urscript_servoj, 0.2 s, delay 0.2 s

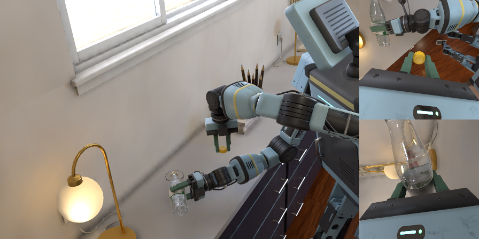R joints 30 4 -16 73 144 6 128, 660 -164 104, 98 17 -6, -4 -13 -99, 59. L joints 123 -14 -112 59 -57 79 147, 462 -124 306, 0 0 -100, -99 16 0, 30. Torso joints 504. Camera 777 1030 1079, -13 -87 -47, -97 20 -11
servoj([0.5320, 0.0716, -0.2745, 1.2712, 2.5092, 0.0998, 2.2337]) # right
rq_move(119) # right
servoj([2.1484, -0.2484, -1.9568, 1.0278, -0.9942, 1.3872, 2.5608]) # left
rq_move(185) # left
set_torso([0.504])

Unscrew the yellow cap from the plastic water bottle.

servoj([0.5299, 0.0659, -0.2639, 1.2764, 2.5207, 0.0890, 2.2451]) # right
rq_move(132) # right
servoj([2.1481, -0.2478, -1.9569, 1.0295, -0.9943, 1.3864, 2.5616]) # left
rq_move(218) # left
